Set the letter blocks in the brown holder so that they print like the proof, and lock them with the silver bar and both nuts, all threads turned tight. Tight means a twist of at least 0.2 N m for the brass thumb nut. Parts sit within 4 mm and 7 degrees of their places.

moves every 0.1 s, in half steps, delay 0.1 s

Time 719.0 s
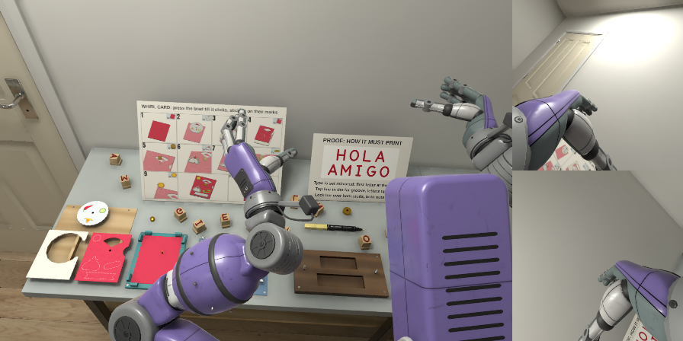C548 R590601394436510576576503564096t515488623i521606624m504606625r487607622e665635345 L509612372536512592584539462096t515512623i521394624m504394625r487393622e458667307

hold
R500496500 L500496500e504506507
R500484497e493496507 L501486499e519510523
R500470497e488488511 L501472499e529508533
R501460499e488478511 L501458499e536498535
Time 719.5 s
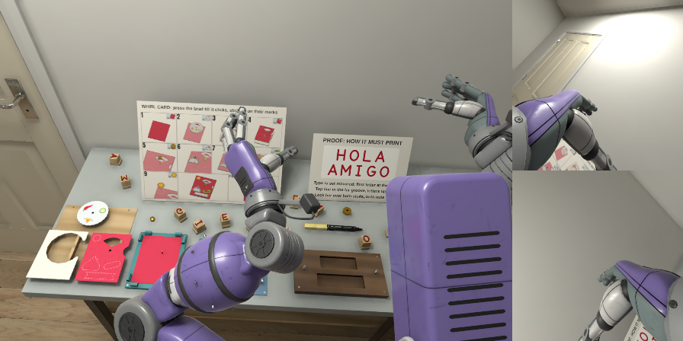C548 R591600393436510576576503564096t515488623i521606624m504606625r487607622e664634345 L509611372536512592584539462096t515512623i521394624m504394625r487393622e459668309

R501448499e490468507 L499448499e538486533
R500444497501500501500e490462504 L500442497501500501500e536478529
R499446499e493460501 L500446500e531474523
R500452500e494462500 L500452500e527472516
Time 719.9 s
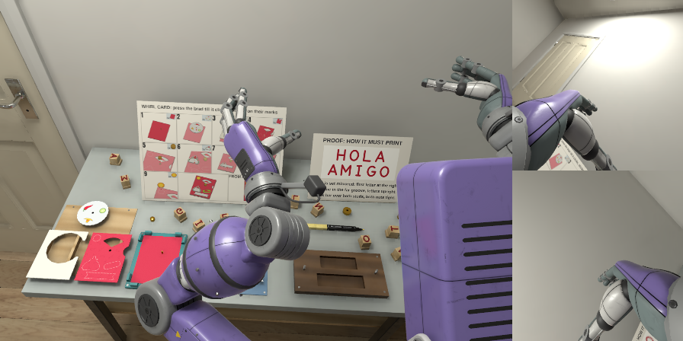C548 R591589393435510576576503565096t515488623i521606624m504606625r487607622e662628347 L509600372537512592583540462096t515512623i521394624m504394625r487393622e467665316

R500456500e496462499 L500456500e522472512
R500458500e497462497 L501456499e521472510
R501456499e497462497 L501458499e522472509
R501454499e497460497 L499454499501500499500e524470508
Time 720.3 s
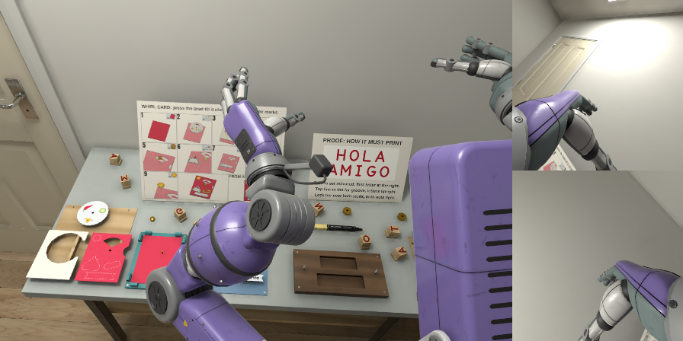C548 R591578393436509576576503565096t515488623i521606624m504606625r487607622e661620347 L509589371537512592583540462096t515512623i521394624m504394625r487393622e472659319

R500454500e499458496 L500454500e527470508
R500456500501500499500e500458494 L500456500e527470505
R500460500e500460494 L501460501e530474505
R499460501500500500500e499460493 L500460503e534476503
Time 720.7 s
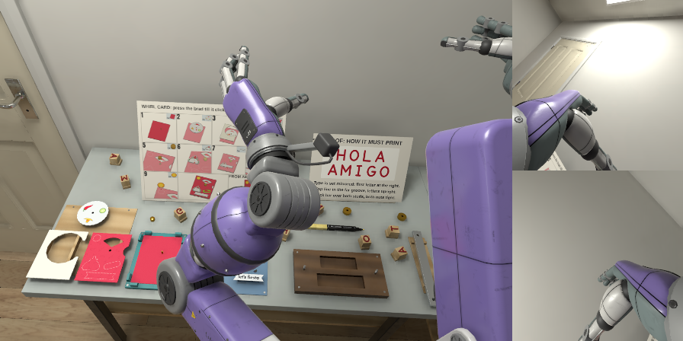C548 R591569392436509576576502565096t515488623i521606624m504606625r487607622e661611346 L509580371537511592583540462096t515512623i521394624m504394625r487393622e477653320

R499472504e502466493 L499472504e535486499
R498486507497500500500e501480496 L499486504497498500500e537498501
R498500507e500496500 L499500504e532508505
Le518508507
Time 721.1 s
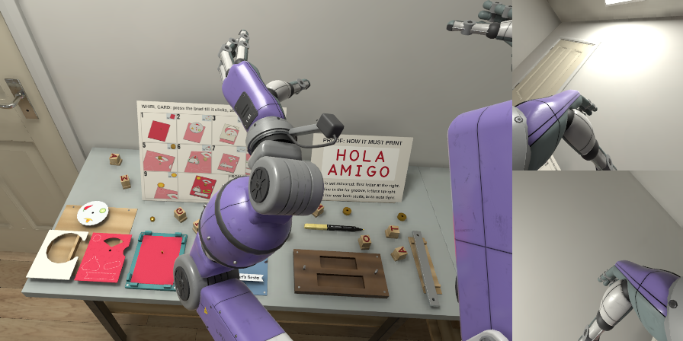C548 R591564393436509576576503565096t515488623i521606624m504606625r487607622e661604344 L509575372536512592584540462096t515512623i521394624m504394625r487393622e484650320

hold
hold
L501496499
hold
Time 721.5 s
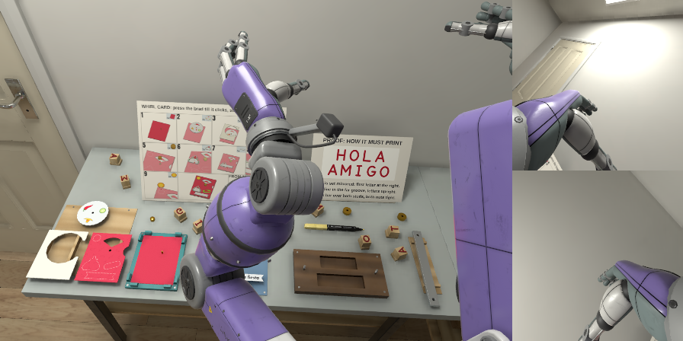C548 R590564394435510576576503565096t515488623i521606624m504606625r487607622e660605345 L509576372536513592584539462096t515512623i521394624m504394625r487393622e487651321

R497502500500498500500
R487508501497494500500
R476516501493490501500
R463524502489484503500e499502501
R453532501486478505500e499502501
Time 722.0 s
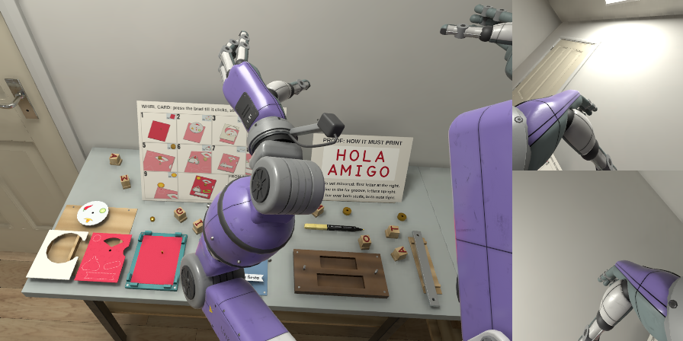C548 R588566394433512573574505567096t515488623i521606624m504606625r487607622e660605345 L509575372536513592584539462096t515512623i521394624m504394625r487393622e487651321

R442540497481474507500e497502506
R432550493476470509500e493504507
R424558487470466512500e491502505
R418564479464462515500e494506506
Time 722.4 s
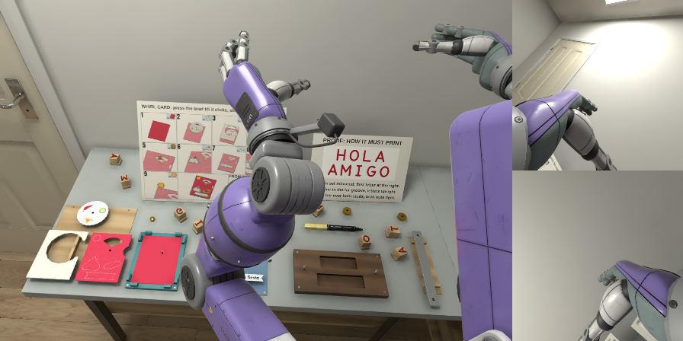C548 R577573393422516560562515577096t515488623i521606624m504606625r487607622e659606346 L509575372536513592584539462096t515512623i521394624m504394625r487393622e487651321

R414566469459460518500e489508508
R414568460451460522500e489508508
R412568449444460526500e490514510
R413562439439462531500e486516511
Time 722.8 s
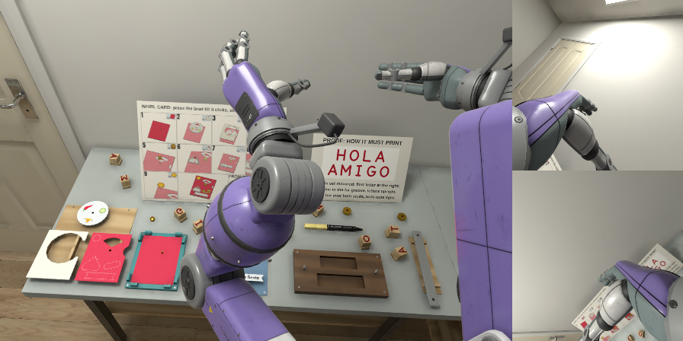C548 R557589386406518528533548581096t515488623i521606624m504606625r487607622e657608348 L509575372536512592584539462096t515512623i521394624m504394625r487393622e487651321

R418552432429464535500e489510508
R424542429420468538500e484512510
R432526432416474539500e483516511
R436516437404480542500e483516511
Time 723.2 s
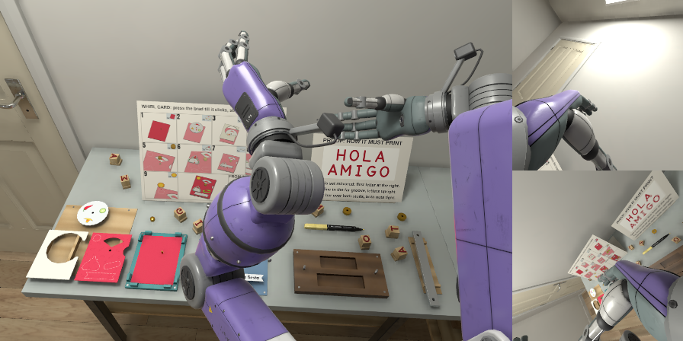C548 R540599371400500499499586551096t515488623i521606624m504606625r487607622e654610350 L509575372536513592584539462096t515512623i521394624m504394625r487393622e487651321

R444504454399488542500e487518510
R452494474393494542500e484518510
R459492495389502540500e484520510
R464496523385510536500e484522510
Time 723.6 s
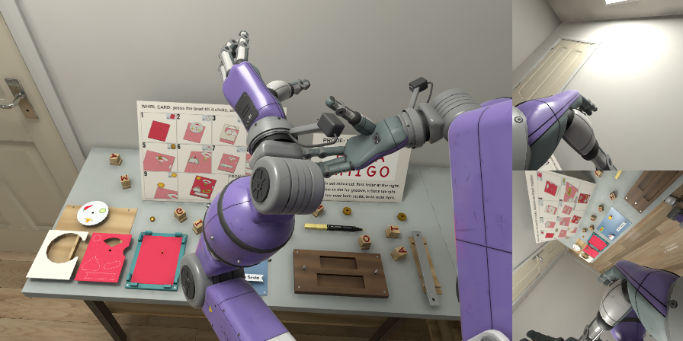C548 R528599361405468501468593482096t515488623i521606624m504606625r487607622e650614352 L509575372536512592584539462096t515512623i521394624m504394625r487393622e487651321

R467504546379518536500e477524511
R472516569381526532500e479522509
R470534581379534530500
R467546584383538529500
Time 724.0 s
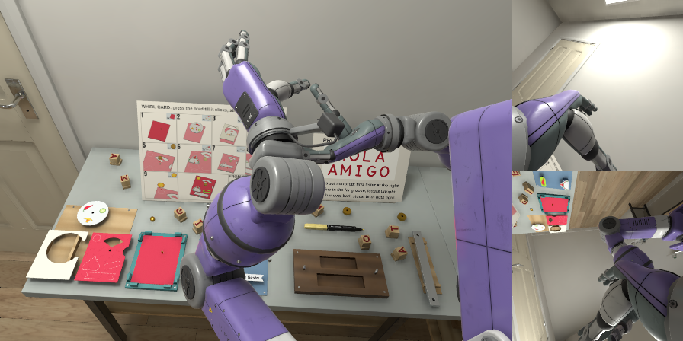C548 R522599369416462538446548431096t515488623i521606624m504606625r487607622e646618354 L509575372536513592584539462096t515512623i521394624m504394625r487393622e487651321

R465552570399540525500
R466562557406542521500
R469568543416544517500
R475580532421544513500
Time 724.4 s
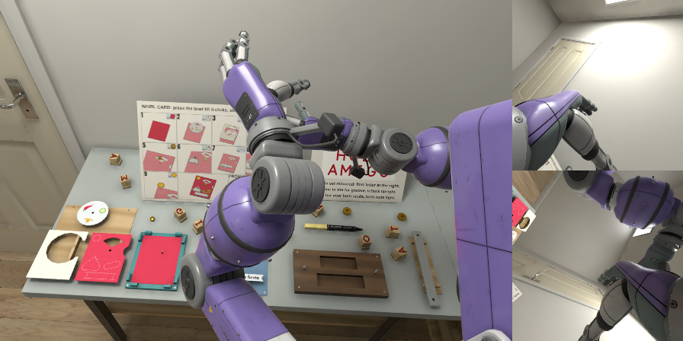C548 R515612388441502581422473443096t515488623i521606624m504606625r487607622e637621357 L509575372536513593584539462096t515512623i521394624m504394625r487393622e487651321

R483590519426544507500
R493600507431546503500e443516505
R500602494438546499500e445510503
R507602485443546496500e445510500
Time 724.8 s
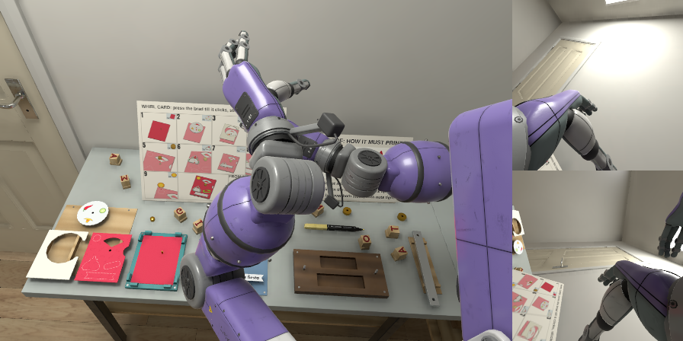C548 R512633393467545583414449493096t515488623i521606624m504606625r487607622e625625358 L509575372536513593584539462096t515512623i521394624m504394625r487393622e487651321

R517600478448546492500e449512499
R526588472455546488500e453508498
R532586467462544484500e455510496
R536574462469540482500e459508495
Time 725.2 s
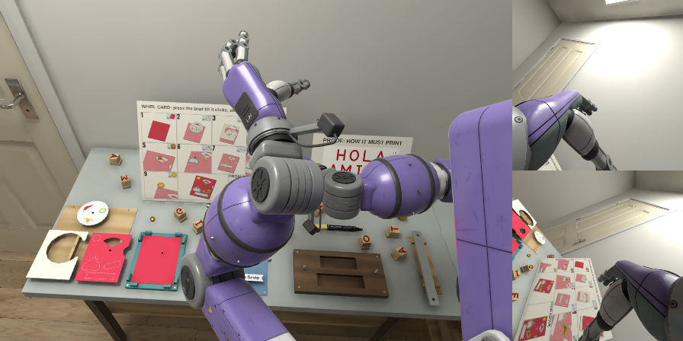C548 R517655389496575566418460540096t515488623i521606624m504606625r487607622e614627358 L509575372536513593584539462096t515512623i521394624m504394625r487393622e487651321

R540566461473538481500e465508495
R542558463478534480500e468508495
R539546465481530480500e472508494
R536536468485526481500e475506494
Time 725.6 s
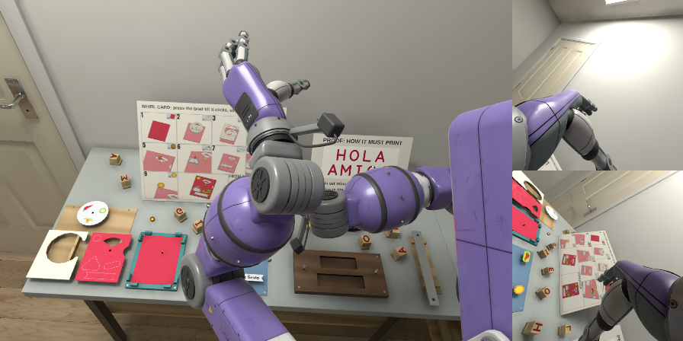C548 R526670380522585548428481567096t515488623i521606624m504606625r487607622e607629357 L509575372536513592584539462096t515512623i521394624m504394625r487393622e487651321

R533526471489522483500e479504495
R527524474490518484500e483506497
R522516479493514487500e486504497
R516510485496510490500
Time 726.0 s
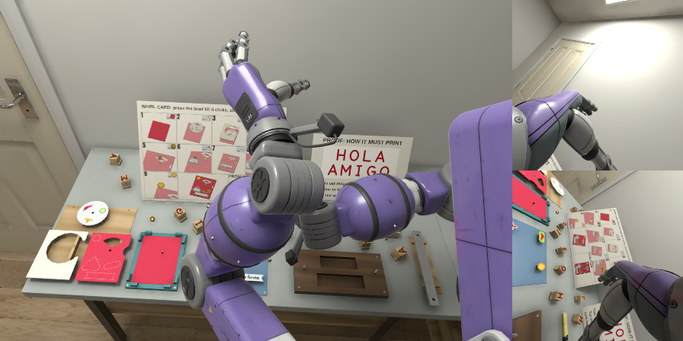C548 R533676374538585536438494578096t515488623i521606624m504606625r487607622e603631356 L509575372536513592584539462096t515512623i521394624m504394625r487393622e487651321

R512506489497508494500
hold
hold
hold
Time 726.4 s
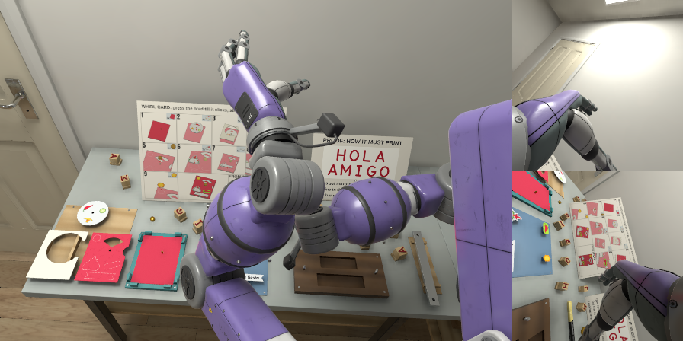C548 R536678371545584530444500583096t515488623i521606624m504606625r487607622e601631356 L509575372536512592584539462096t515512623i521394624m504394625r487393622e487651321

hold
Ri501500500r500492501
Ri502500500m501500500r500462496
Ri502500500m502500500r502438471
Rm502500500r502448450
Rr503474455
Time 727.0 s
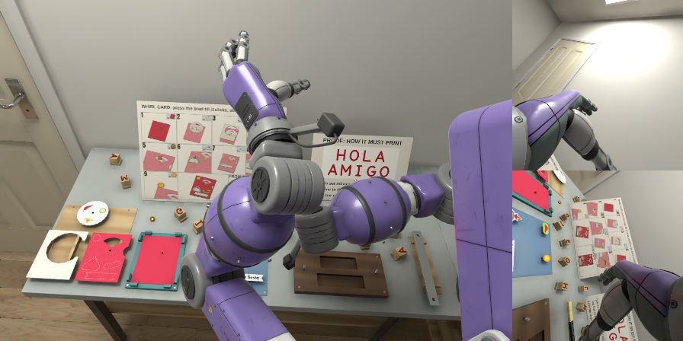C548 R536678371545584530444500583096t515488623i523605624m505606625r487565615e601631356 L509575372536513592584539462096t515512623i521394624m504394625r487393622e487651321

Rr501496474
Rr500500491
Rr500501496
Rr500500498
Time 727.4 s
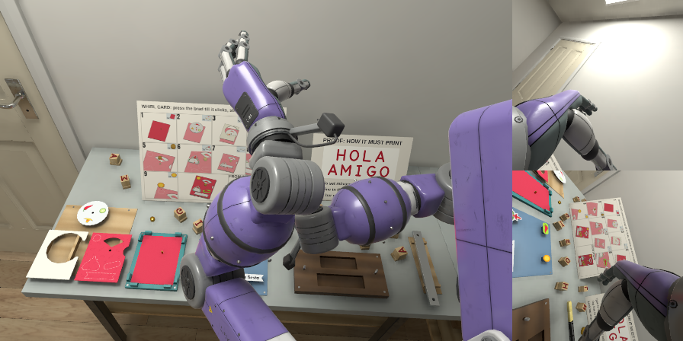C548 R536678371545584530444500583096t515488623i523606624m506606625r490540568e601631356 L509575372536513592584539462096t515512623i521394624m504394625r487393622e487651321

Li501500500r500508501
Li502500500m501500500r500538496
Lm502500500r502563471
Li502500500r502552451
Lr503526455
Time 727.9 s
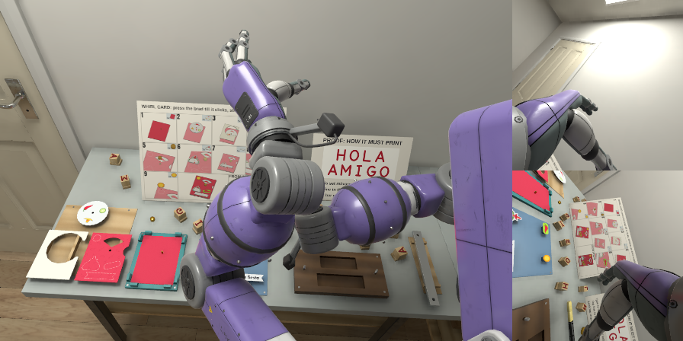C548 R536678371545584530444500583096t515488623i523606624m506606625r490540566e601631356 L509575372536512592584539462096t515512623i523395624m505394625r487421621e487651321

Lr501504474
hold
Lr500499495
R499498504t500505501i500491501m500494500 L496500501497502500500t500495501i500509501m500506500
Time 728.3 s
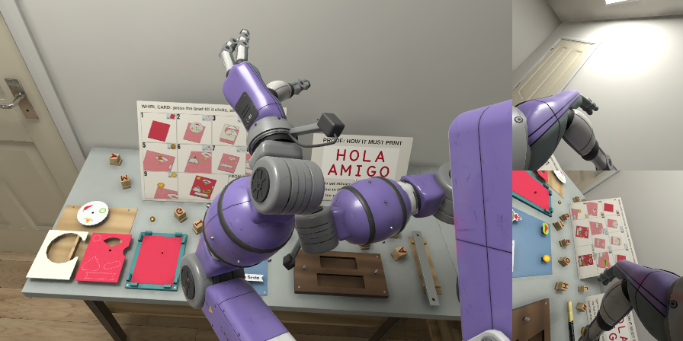C548 R536678371545584530444500583096t515488623i523606624m506606625r490540566e601631356 L509575372536512592584539462096t515512623i524395624m506394625r490460569e487651321

R498492513t500511501i500486501m500489500 L490498501493506501500t500489501i500514501m500511500r500500499
R497512523t500511501i501486500m500488500 L484526501486512503500t500489501i500513500m500512500
R492554532501500499500t500513500i501489500m500488500 L477574502477518505500t500487500i500511500m500512500
R491586537t500512500i500488500m500488500 L472616505472520508500t500488500i500512500m500512500
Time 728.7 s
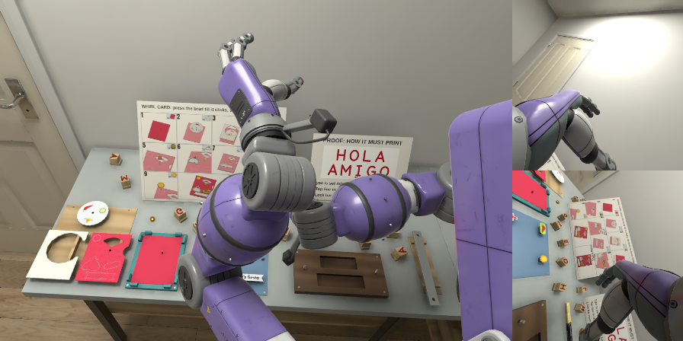C548 R536677373545584530444500583081t515498624i523592625m506596625r490540566e602631356 L508577372540517590582538457081t515502624i524408625m506404625r490460566e485650320

R492588535t500512500i500487500m500488500e493538493 L467632504472522511500t500487500i500512500m500512500
R495572530t500512500i500488500m500488500 L470634504473524512500t500488500i500511500m500512500
R495550521t500511500i500495500m500488500 L472630502471524514500t500490500i500505500m500510500
R497532514t500508500i500496500m500495500 L470636504471524516500t500497500i500503500m500505500
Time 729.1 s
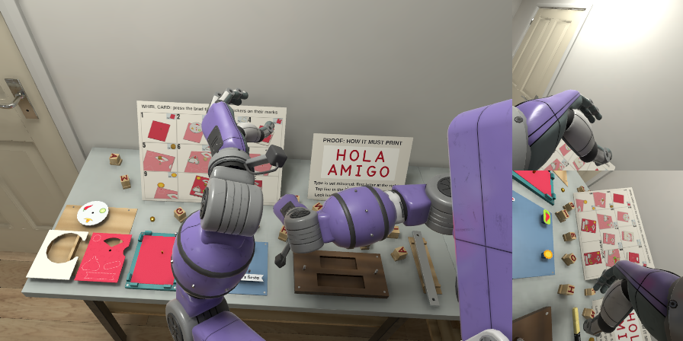C548 R535694380546584531444500583051t515512624i524576625m506581625r490540566e600639355 L502603373551537578571533438052t515487624i524423625m506419625r490460566e481667306

R500514506t500502500m500496500 L469634505473526518500t500498500m500503500
Rt500499500i500499500m500499500 L472634505474526519500i500502500
R500500500t500504499i500497499m500496499r500500499 L472632505476526521500t500493499i499505499m500504499r500500498
Rt500502500i499500500m500499500r500501500 L473634507477526522500t500499500i500501500m500501500r500500499
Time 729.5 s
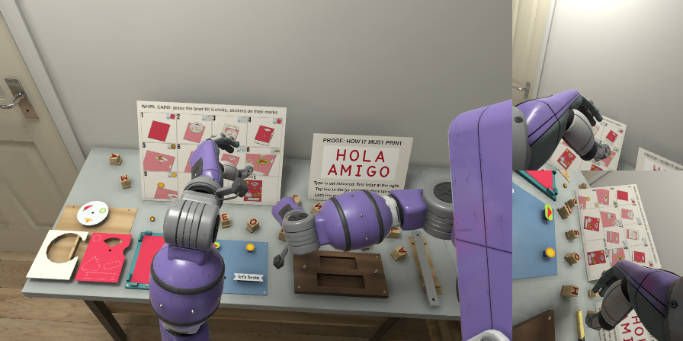C548 R534698382545584531444500583040t515518624i524573625m506574625r490540566e600641354 L496632373558558558554527420042t515483624i524426625m506425625r490460566e478678289

Rt500504500i500498500m500498500r500501500 L473634507478526524500t500499500i500498500m501499500r500500501
Rt500500501i500501500m500501500r500500501 L473636507480526525500t500502500r500500501
Ri500501500 L474634505482526528500m500499500e498508469
Rt500499500 L474630505485526528500e499506479
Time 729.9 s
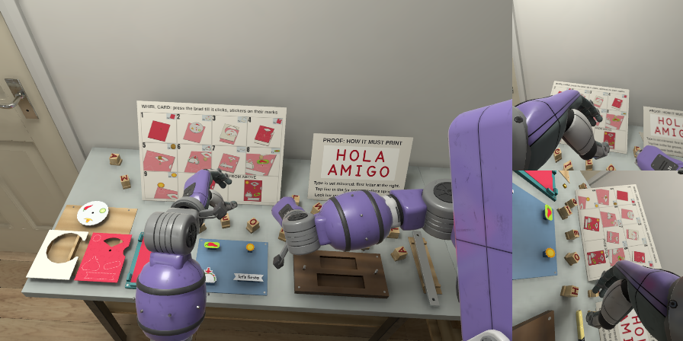C548 R534698382545584531444500583035t515522624i523571625m506572625r490541566e600641354 L491658373557573539536521409039t515480624i524426625m506426625r490460566e476681278

L477620505487526527500e499502487
L480600502488522522500
L487572501494516517500
L493544501497508511500
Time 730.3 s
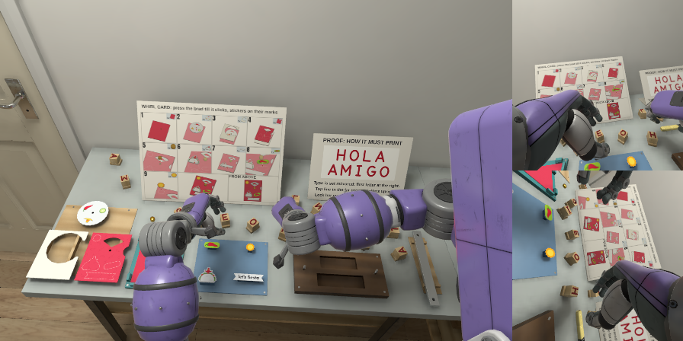C548 R534698382545584531444500583037t515521624i523573625m506573625r490540566e600641354 L485686373546587519512515402041t515481624i524425625m506425625r490460566e476682275

hold
hold
L500498500500500500500
hold
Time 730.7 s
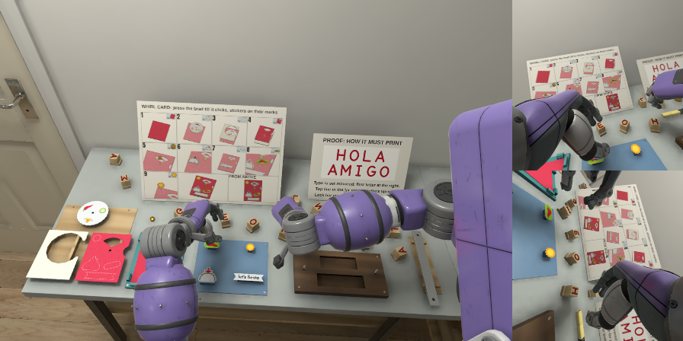C548 R534698382545584531444500583037t515521624i523573625m506573625r490540566e600641354 L484692373543589516508514401041t515481624i524425625m506425625r490460566e476682274

hold
B501502500
B501504499
B502507498
B502509498
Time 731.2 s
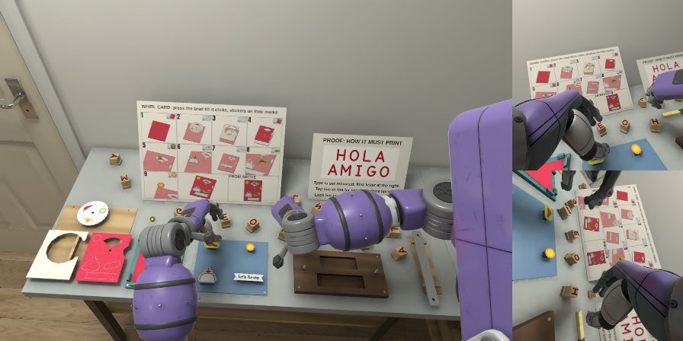C548 R534698382545584531444500583037t515521624i523573625m506573625r490540566e599641354 L484692374543589516508514401041t515481624i524425625m506425625r490460566e475682274

B503511498
B504513497
B505516496
B505518496
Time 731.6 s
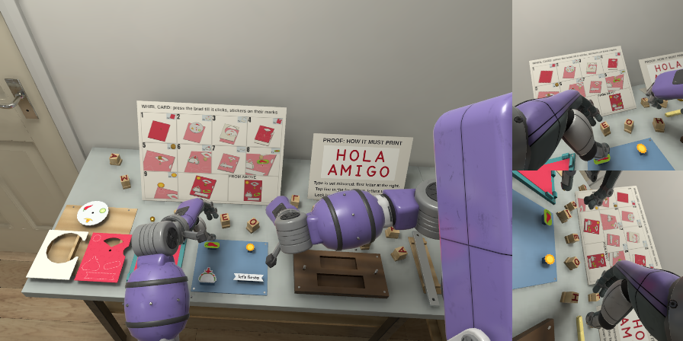C548 R530698382545584531444500583037t515521624i523573625m506573625r490540566e595641354 L481692374543589516507514401041t515481624i524425625m506425625r490460566e470682275

L497502500 B506520495
B506522495
B507524494
B507525494
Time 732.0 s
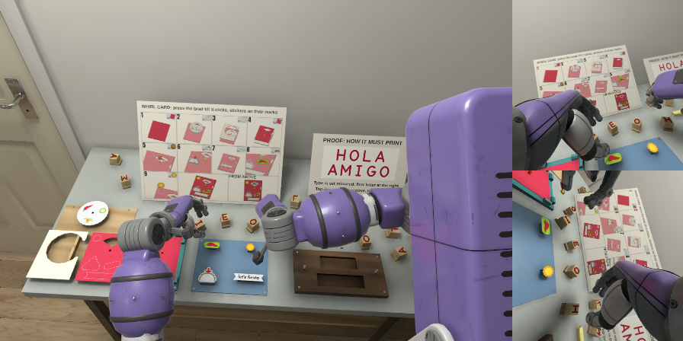C548 R523698384546584530446500584037t515521624i523573625m506573625r490540566e588641354 L473692376543589515506514401041t515481624i524425625m506425625r490460566e462682277

B508527494
B509529493
B509531493
B509533492
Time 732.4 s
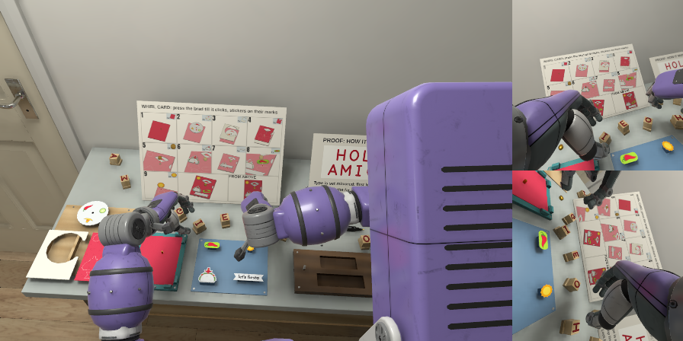C548 R515698385546584529447500585037t515521624i523573625m506573625r490540566e578641355 L465692379543589515504514401041t515481624i524425625m506425625r490460566e451682280

B510534492
R499500499 B510535492
B510536492
B511537491
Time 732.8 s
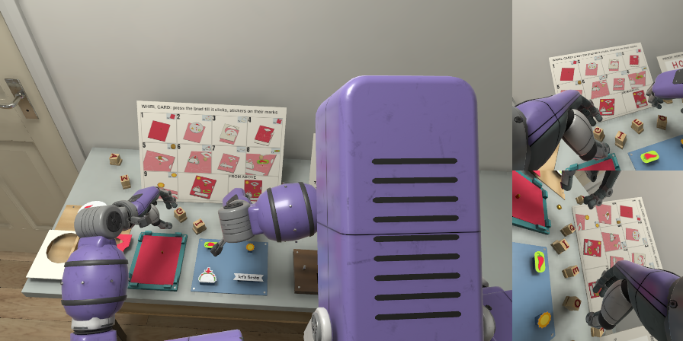C548 R502698388547584528449500586037t515521624i523573625m506573625r490540566e566641356 L451692383544589513502514401041t515481624i524425625m506425625r490460566e437682284

B512538491
B512539491
B512540491
B511541491
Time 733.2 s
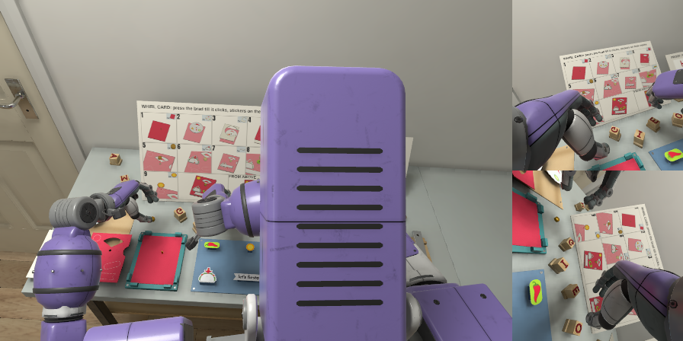C548 R489698391548584527451500587037t515521624i523573625m506573625r490540566e552641357 L438692387544589512499514401041t515481624i524425625m506425625r490460566e421682289

B512541491
B512542490
B512542490
B512543490
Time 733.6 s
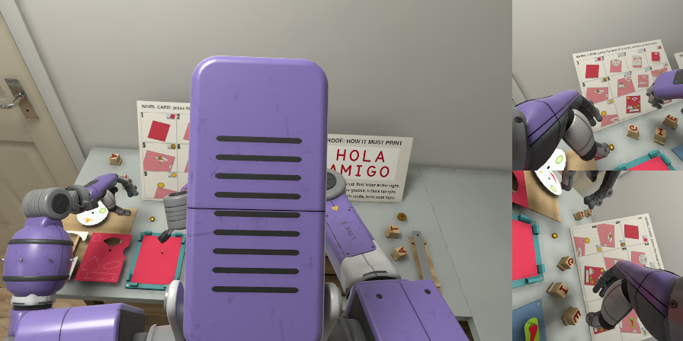C548 R475698394548584526454500589037t515521624i523573625m506573625r490540566e537641359 L424692392544589511497514401041t515481624i524425625m506425625r490460566e404682294

B512542490
B513542490
B513541491
B512541491
